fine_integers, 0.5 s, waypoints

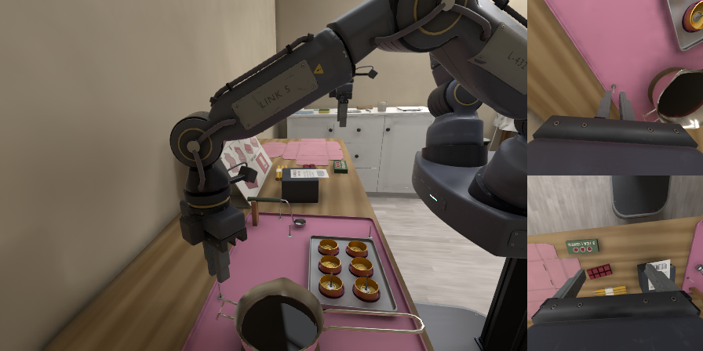R 379 -233 216, 0 0 -100, 0 100 0, 110. L 613 371 65, -1 0 -100, -83 56 0, 14. Base. Camera 455 705 361, 20 -92 -35, -98 -20 -5
37937,-23342,21616,-4,-31401,-3,11000,61251,37147,6459,14693,-27688,-30,1402,0,0,0

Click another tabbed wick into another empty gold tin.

37940,-23356,21605,-3,-31406,-8,11000,61510,37110,3390,14724,-27741,-13,1402,-4,5,-1
